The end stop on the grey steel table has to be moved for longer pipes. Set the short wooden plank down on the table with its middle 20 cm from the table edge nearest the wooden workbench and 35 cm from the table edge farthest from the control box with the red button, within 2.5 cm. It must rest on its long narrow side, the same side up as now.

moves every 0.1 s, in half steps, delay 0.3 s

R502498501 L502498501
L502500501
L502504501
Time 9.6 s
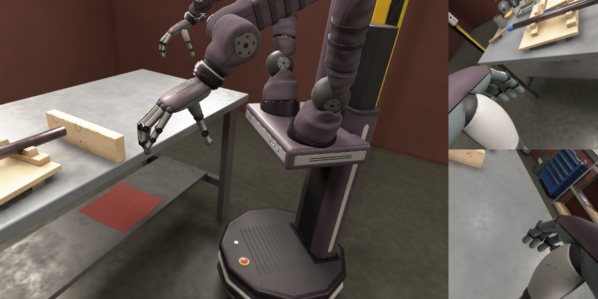C528 R456578626500600500403500475114t515476637i521609641m504609641r487610636l472611618e564491618 L482580408500600500597500525114t515524637i521391641m504391641r487390636l472389618e579491459

Re504510500 L502508501e500510500
R503498499e507518499 L503514499e502518501
R503496499e512526500 L503520499e503526499
Re512528500 L503524499e503528499
Re512532500 L502530501e502532501
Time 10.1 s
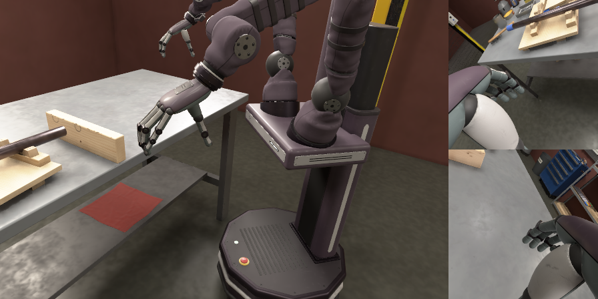C528 R456578626500600500403500475114t515476637i521609641m504609641r487610636l472611618e564491618 L482581408500600500597500525114t515524637i521391641m504391641r487390636l472389618e579492459

Re512536500 L504536500e502536501
Re512542500 L503540499e500542500
Re512546500 L503544499e500546500
Re512550500 L502546501e500548500
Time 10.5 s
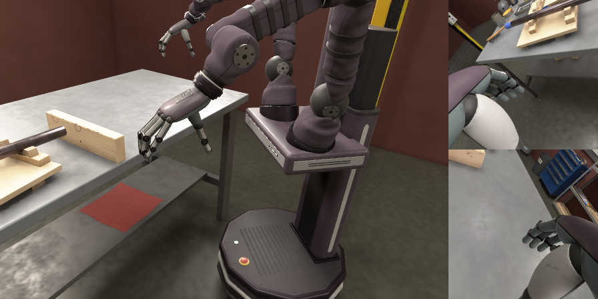C528 R456578626500600500403500475114t515476637i521609641m504609641r487610636l472611618e566496618 L482586408500600500597500525114t515524637i521391641m504391641r487390636l472389618e579497459

Re512552500 L502548501e500550500
Re509552500 L502550501e500552500
Re507552499 L502552501e500552500
Re507552499 L502554501e500552500
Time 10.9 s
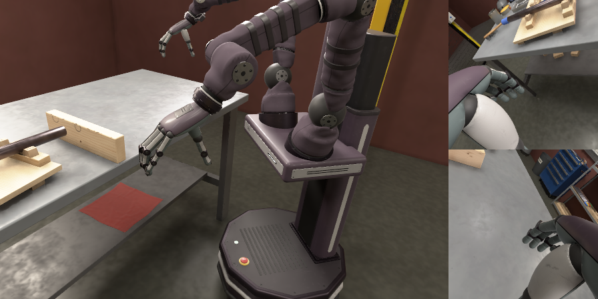C528 R456578626500600500403500475114t515476637i521609641m504609641r487610636l472611618e568503618 L482594408500600500597500525114t515524637i521391641m504391641r487390636l472389618e579504459

Re504552500 L503554499e498552499
Re504552500 L503554499e497552501
Re503552499 L503552499e499552502
Re500552500 L502550501e500552500
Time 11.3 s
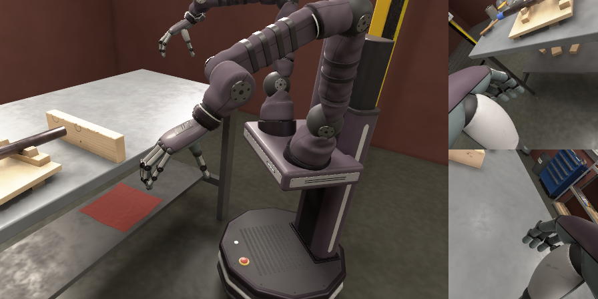C528 R456578626500600500403500475114t515476637i521609641m504609641r487610636l472611618e570513618 L482604408500600500597500525114t515524637i521391641m504391641r487390636l472389618e579513459

Re500552500 L502548501e503552499
Re498552499 L502546501e503552499
Re498550499 L503542499e504550500
R502500501e496544500 L503538499e502544501
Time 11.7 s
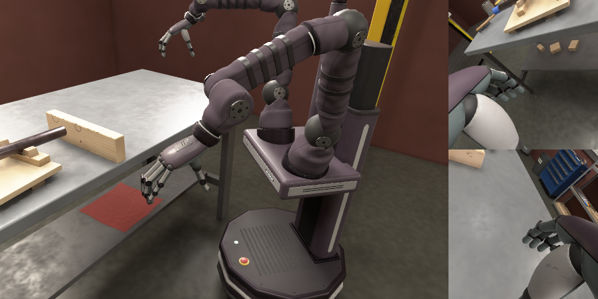C528 R456578626500600500403500475114t515476637i521609641m504609641r487610636l472611618e570522618 L482613408500600500597500525114t515524637i521391641m504391641r487390636l472389618e579522459

Re496536500 L502532501e502536501
Re496530500 L502528501e500530500
Re498524499 L502522501e500524500
R503500499 L502518501e500518500
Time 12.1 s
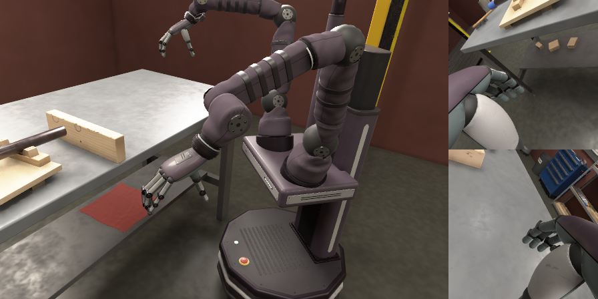C528 R456578626500600500403500475114t515476637i521609641m504609641r487610636l472611618e570530618 L482620408500600500597500525114t515524637i521391641m504391641r487390636l472389618e579531459

L502512501e500512500
L502506501
hold
hold
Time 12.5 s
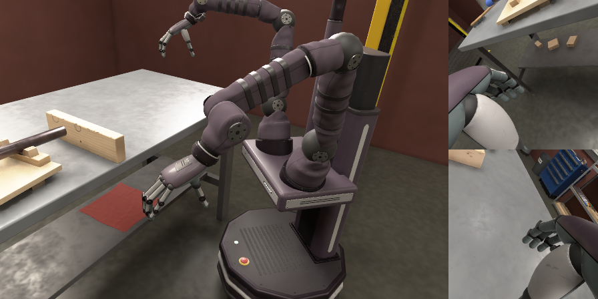C528 R456578626500600500403500475114t515476637i521609641m504609641r487610636l472611618e569535617 L482624408500600500597500525114t515524637i521391641m504391641r487390636l472389618e579536459

R498502487502498501500t500504502i500495500m500495500r500495500l500496502 L505500496498500499500
R492506468504494502500t500511502i500488500m500488500r500488500l501490503 L508500490495502497500
R481512435504490505500i500488500m500488500r500488500 L513502480489504496500
R473518408506486506500t500513500i500488500m500488500r500488500l500488500 L520502472485506494500
R465522385508482507500t500512500i500488500m500488500r500488500l500490499 L525502463482506492500
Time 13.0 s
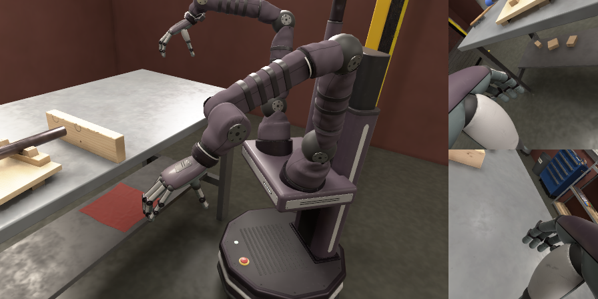C528 R456578626500600500403500474114t515476638i521608641m504608640r487609636l472610619e569536617 L482625408500600500597500525114t515524637i521391641m504391641r487390636l472389618e579536459

R463522377510480508500t500508501i500496500m500498500r500494500l500494499 L527502460480506491500
R461522371510478508500t500504500i500497500m500497500r500497500l500498500 L526500457477506492500
R462524370510478508500t500508501i500495500m500497500r500498500l500498500 L526498457475506491500
R462524370510478508500t500518500i500490499m500493499 L526498457475506491500
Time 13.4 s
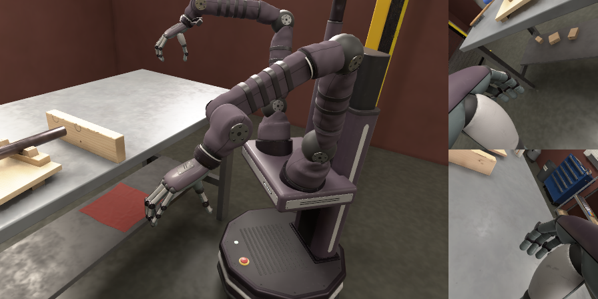C528 R451581612497600504406499467082t515494640i521590641m504591641r488591636l473593621e567535617 L485625403504600492597498523114t515524637i521391641m504391641r487390636l472389618e580536459

R462524370510478508500t500501500i500499500m500499500 L526496457478508490500
R462524370510478508500t500492499i500503500m500501500 L526494457478508490500
R461524371507478508500m500501500 L524492456478508490500
R461524371507478508500 L525492459476506489500
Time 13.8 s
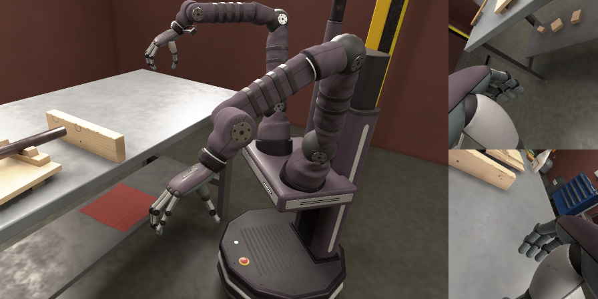C528 R444585590493599509411498455064t515505641i521583640m504586640r488587636l473590621e561535614 L490625395509597478598496520114t515524637i521391641m504391641r487390636l472389618e581536459

R460524373509480509500 L523490458475506491500
R461524371510480508500 L523490458477506492500
R461524371510478508500 L523488458477508492500
R461524371510478508500 L523488458478508490500
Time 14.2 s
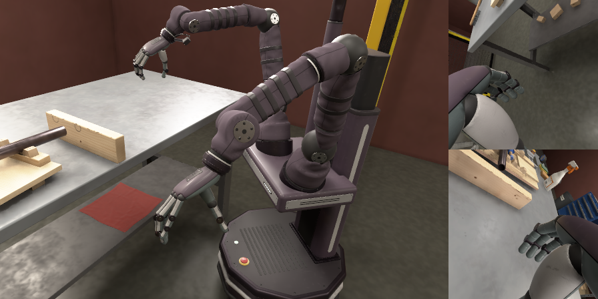C528 R437589567487598513418497444073t515498640i521586640m504587640r488587636l473590621e550535610 L494624387513593465598492516114t515524637i521391641m504391641r487390636l472389618e582536458

R461522371509478509500 L522486460476508489500
R461522371509478509500 L520484459478506490500
R461522371509478509500 L520482459478506490500
R461522371509478509500 L519480460478506490500
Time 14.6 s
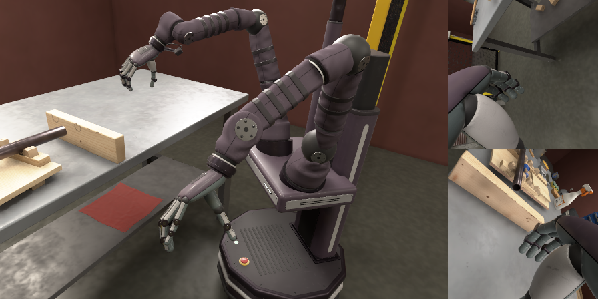C528 R429594545481597517425498433074t515498640i521586640m504586640r488587636l473590621e536536603 L498622379516586452598489513114t515524637i521391641m504391641r487390636l472389618e584536458

R461520371510478508500 L519480460475508491500
R463520372510478508500 L520478463475508491500
R462520374508480507500 L520478463477508492500
R463518377507480508500 L517478466478506490500
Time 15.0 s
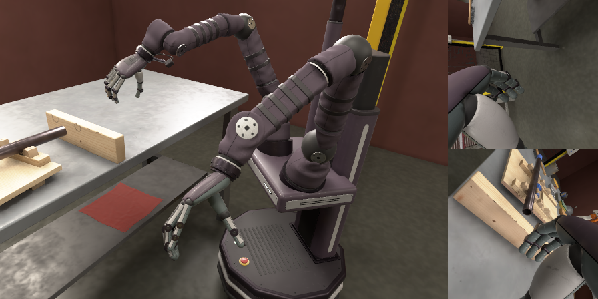C528 R423597525475595520434498425074t515498640i521586640m504586640r488587636l473590621e523541591 L501620372519579442598485511114t515524637i521391641m504391641r487390636l472389618e585536458

R464516387507482508500 L516478467480506491500
R472512409505484507500 L511482476483504493500
R482508438504488505500 L509486484489502496500
R490504469 L506490494
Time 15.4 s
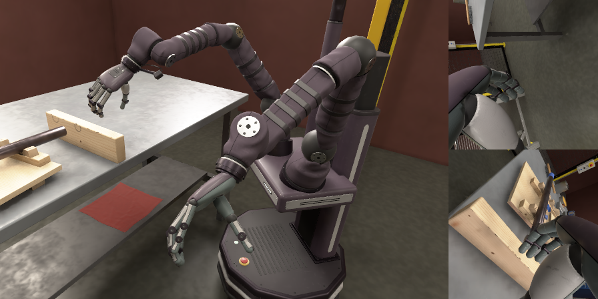C528 R415601502469593522444501417074t515498640i521586640m504586640r488587636l473590621e511549575 L504616364520569431598481509114t515524637i521391641m504391641r487390636l472389618e587537457

hold
hold
R501496503499500502500
hold
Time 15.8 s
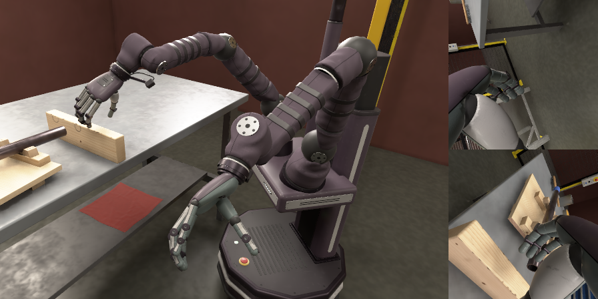C528 R410603487464591522452502413074t515498640i521586640m504586640r488587636l473590621e506556564 L506613359521561424597478509114t515524637i521391641m504391641r487390636l472389618e587537456

hold
hold
R503498504 L501496503
R503496506 L502494505
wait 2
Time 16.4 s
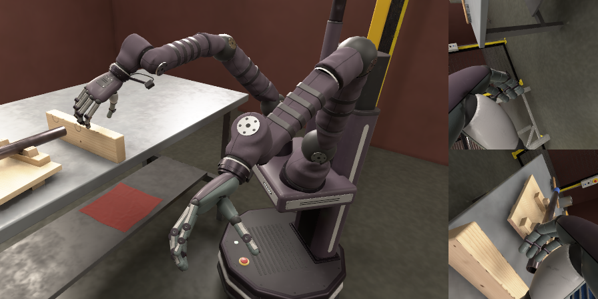C528 R410603486464590522452502412074t515498640i521586640m504586640r488587636l473590621e506556564 L506613359521561424597478509114t515524637i521391641m504391641r487390636l472389618e588537456

hold
hold
R500512496t500505500i500495500m500495500r500495500l500495500 L506500501499500497500
R495526493 L512502502499500493500
R486550497i500495500m500495500r500495500l500495500 L522504501499500486500
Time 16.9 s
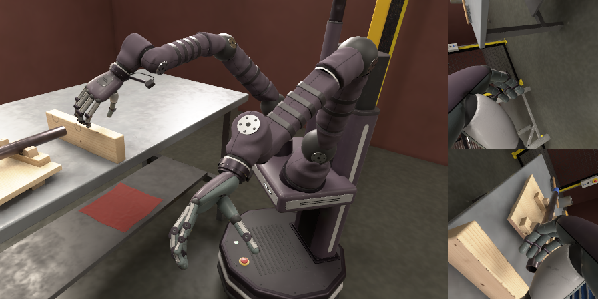C528 R410603487464590522452502412074t515498640i521586640m504586640r488587636l473590621e506556565 L506612359521561424597478509114t515524637i521391641m504391641r487390636l472389618e588537456

R477564508t500503500i500495500m500495500r500495500l500495500 L532504499500498479500
R476572514t500503500i500495500m500495500r500495500l500495500 L541504500498498474500
R478570515i500495500m500495500r500495500l500495500 L544504499499496472500
R481568514t500503500i500495500m500495500r500495500l500495500 L546504500498496471500
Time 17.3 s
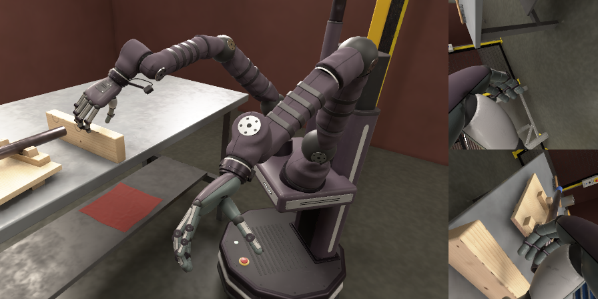C528 R409607485464591522452502412064t515502640i521581640m504581640r488582636l473585620e505557564 L508613359524560424596474509114t515524637i521391641m504391641r487390636l472389618e588537456

R481564514t499503500i500495500m500496500r500495500l500495500 L546502500499496472500
R483558514t499504500i500495500m500496500r500495500l500495500 L547500501499498472500
R488544509t500504500i500495500m500496500r500495500l500495500e485516503 L547498501499498472500
R493526508t500504500i500495500m500496500r500495500l500495500e489512503 L546496500498496471500
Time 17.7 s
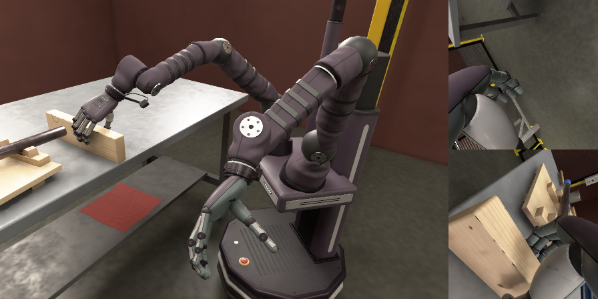C528 R404621488464591522452502412052t516506640i521573640m504574640r488574636l473577620e502560564 L517614359535554424590457511114t515524637i521391641m504391640r487390636l472389618e588537457

Rt500504500i500495500m500496500r500495500l500495500e494508503 L545494502498496471500
Rt500498500i500495500m500496500r500495500l500495500 L545492502498496471500
Ri500501500m500496500r500495500l500495500 L545490502499496472500
Ri500501500m500496500r500495500l500495500 L545488502499496472500
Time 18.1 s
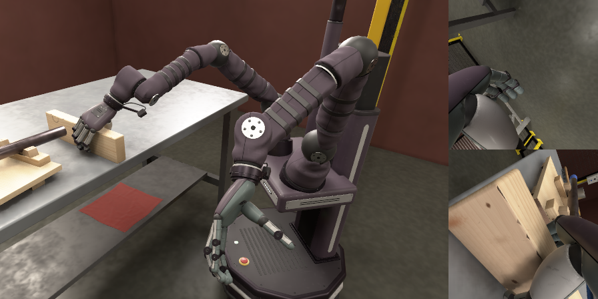C528 R402628489463590522452502412042t515511640i521567640m504569640r488568636l473570621e500562564 L525614358545547424581443513114t515524637i521391641m504391640r487390636l472389618e588537457

Rm500496500r500500499l500495500 L545486502499496472500
Rt500507500i500496499m500499500r500498499l500499500 L545484502498496471500
Rt501519498i499490497m500497498r500497499 L543482501498496471500
Rt502529495i499485495m500494497l500499500 L542480503498498471500
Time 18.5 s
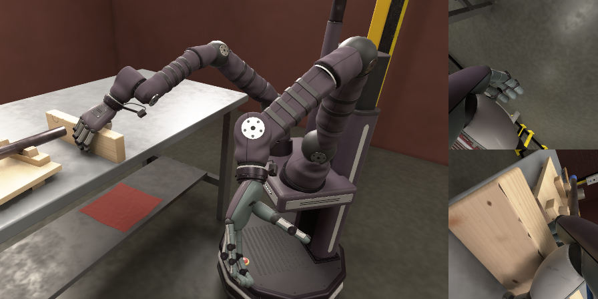C528 R402628489463591521452501412042t515509640i521567641m504565640r487563636l473564621e500563565 L533612358554538425570430514114t515524637i521391641m504391640r487390636l472389618e588537457

R503500504t502525495i499484495m500492497r501495498 L542478503499498472500
R505494507t502527493i499480494m500488496r501494498 L541478504499496472500
R508484514l500498500 L539476503498496471500
R516466525 L539474503498496471500
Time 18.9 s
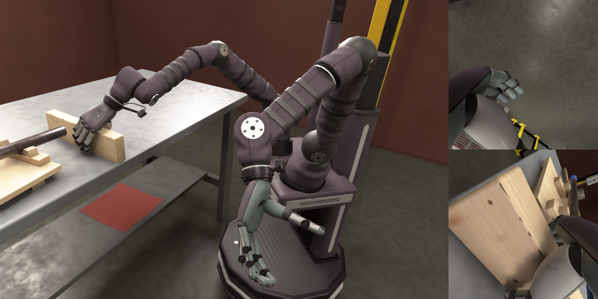C528 R402628489463591521452501412033t515516639i521564640m504564640r487563636l473563621e500563565 L541608358561527425557419516114t515524637i521391641m504391640r487390636l472389618e588537457

R522448535i499482494 L539472503498496471500
R526436540t500528493m501490496r500496499l500498500 L539472503499496472500
R526434540 L535472503498496474500
R521446532 L526478503500498479500
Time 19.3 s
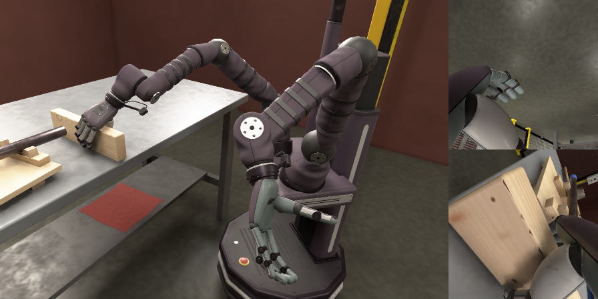C528 R404626492464591522452502412032t517516639i521563641m504562640r488561635l473561621e501561566 L548604358566516426542411518114t515524637i521391641m504391640r487390636l472389618e588537457

R514458524t497528493i499481493r500496499l500498499 L519482503499498486500
R510478515
R505488507
hold
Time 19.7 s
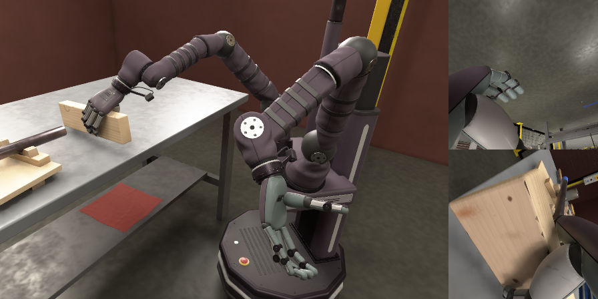C528 R407616498464591521452501412032t518516639i521563641m504562640r487561636l473560621e505555573 L554599359569506427528406518114t515524637i521391641m504391640r487390636l472389618e588537457

hold
Rt496528493r501496499l500499500
R503494504
R510494515
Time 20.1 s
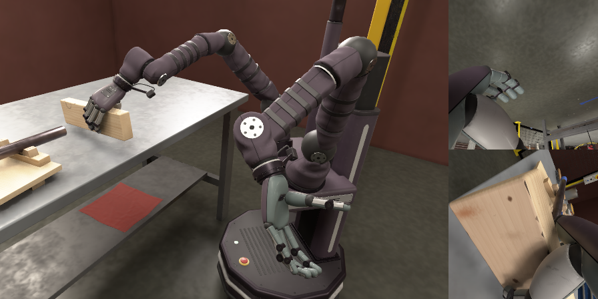C528 R408615499464591522452502412032t518516639i521563641m504562640r487561636l473560620e506553574 L554599359569504428526405519114t515524637i521391641m504391640r487390636l472389618e588537457

R518494533501500503500
R533494564t495528493l501499500
R548494591501498503500
R559494612
R563494622
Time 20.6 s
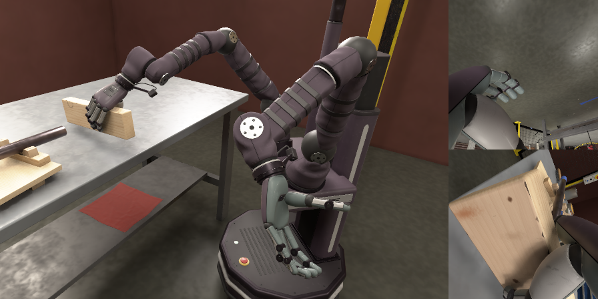C528 R409615501464591522452502412032t517516639i521563641m504562640r488561636l473560621e508552576 L554599359569504428526405519114t515524637i521391641m504391640r487390636l472389618e588537457

R566496625500498500500
R566496625
R568496626500498500500t494528493r500495498
R568494626502498501500
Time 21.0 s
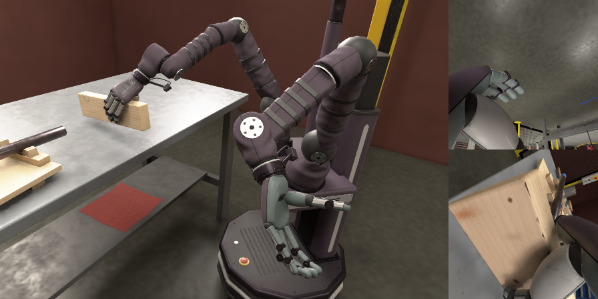C528 R419614520463590521453501412032t517516639i521563641m504562640r488561636l473560621e518543589 L554599359569504428526405519114t515524637i521391641m504391640r487390636l472389618e588537457

R568494626502498501500
R566494625503496499500
R567494623
R566494625
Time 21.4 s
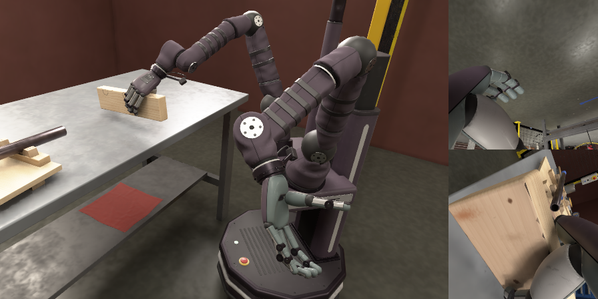C528 R431614542462590520454500411032t516515639i521563641m504562640r487561636l473561621e534537603 L554599359569504428526405519114t515524637i521391641m504391640r487390636l472389618e587537457

R566494625500498500500
R566494625500498500500
R566494625
R567494623500496500500
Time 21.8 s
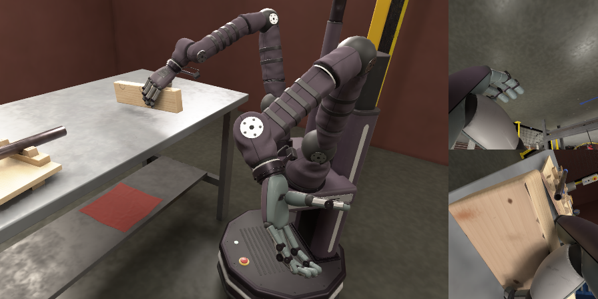C528 R442614564462590520455501410032t516515639i521563641m504562640r487561636l473561621e551535611 L554599359569504428526405519114t515524637i521391641m504391640r487390636l472389618e587537457

R567494623
R567494623e575512521
R567498623e568514517
R563502619502498501500e559516517
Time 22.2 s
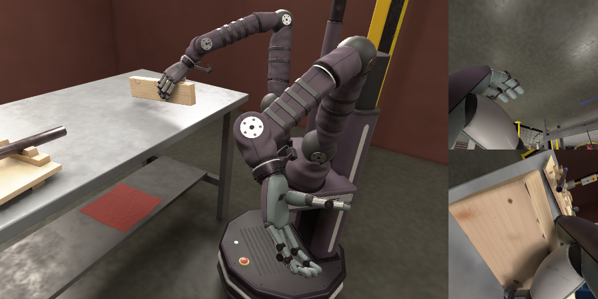C528 R453614586461590518457500410032t516515639i521563641m504562640r487561636l473561621e566535616 L554599359569504428526405519114t515524637i521391641m504391640r487390636l472389618e587537457

R550522596e539516517
R534540567502498501500t494528493l499498499e516510513
R520554538e495506509
R512556520
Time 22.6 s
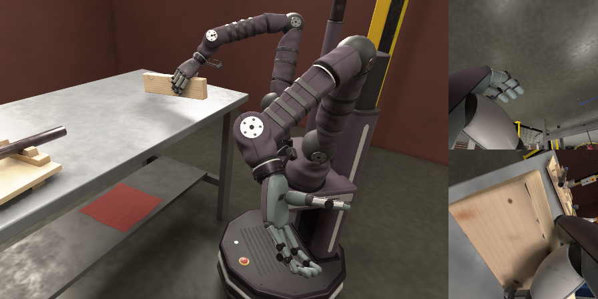C528 R464615606461590518458500409032t516515639i521563641m504562640r487561636l473561621e579537620 L554599359569504428526405519114t515524637i521391641m504391640r487390636l472389618e587536457

R509548509
R504536505
R504522502501500498500
hold
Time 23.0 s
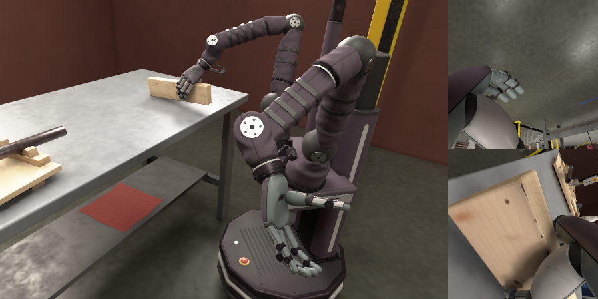C528 R467624613461590518459500409032t515515639i521562641m504562640r487561636l472561620e581539622 L554599359569504428526405519114t515524637i521391641m504391640r487390636l472389618e587537457

hold
hold
R502502501498500499500t497515497i500491497m500496498r501498500l501500500
Rt501500500i501500500m500499500r500499500l501500500
Rt500498500i500502500m500502500r500502500l500502500
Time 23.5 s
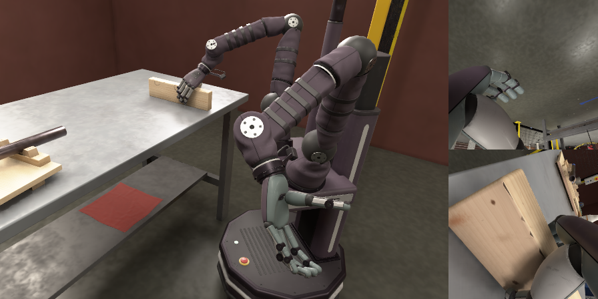C528 R467628614461590518459500409032t514515639i520562641m504561640r487561636l472560620e579539622 L554599359569504428526405519114t515524637i521391641m504391640r487390636l472389618e587537457

Rt500497500i500504500m500504500r500504500l499503500
Rt500492500i499513500m500510500r500512500l499516500
Rt501480499i500523499m500517500r500518500l500526500
Rt501480499i500518500m500517501l501519500
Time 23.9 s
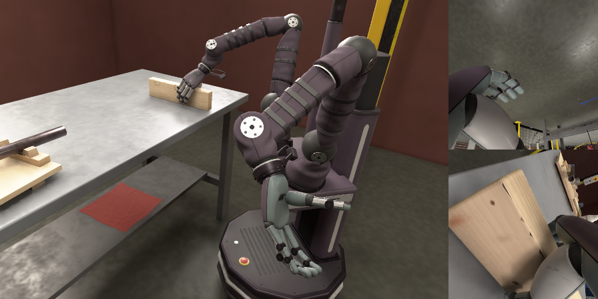C528 R468628614461590517459499409036t514512639i521563641m504562640r487561636l473561620e579539623 L554599359569504428526405519114t515524637i521391641m504391640r487390636l472389618e587537457

Rt501486499m500513501r500513500l500512500
Rt502494499l500504500
Rt501499500m500503500
Rt500502500
